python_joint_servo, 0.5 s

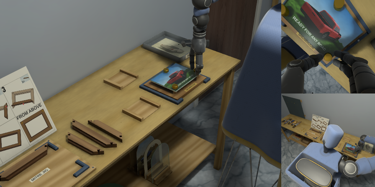R joints 110 51 -123 131 -69 -2 -149, 564 -275 69, 0 0 -100, 71 -70 0, 30, tips 0 -27 176, 15 26 178, -15 25 178. Torso joints 650. Base. Camera -494 1402 1253, 53 -63 -56, -76 -65 0
arm.servo_j([1.916, 0.882, -2.145, 2.279, -1.202, -0.029, -2.603])
arm.gripper.move(0.030)
arm.move_thumb(0.000, -0.027, 0.176)
arm.move_index(0.015, 0.026, 0.178)
arm.move_middle(-0.015, 0.025, 0.178)
torso.move(0.650)
base.move(0.000, 0.000, 0.000)

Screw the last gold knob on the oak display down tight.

arm.servo_j([1.916, 0.878, -2.144, 2.282, -1.206, -0.033, -2.574])
arm.gripper.move(0.016)
arm.move_thumb(0.000, -0.022, 0.176)
arm.move_index(0.015, 0.017, 0.178)
arm.move_middle(-0.015, 0.017, 0.178)
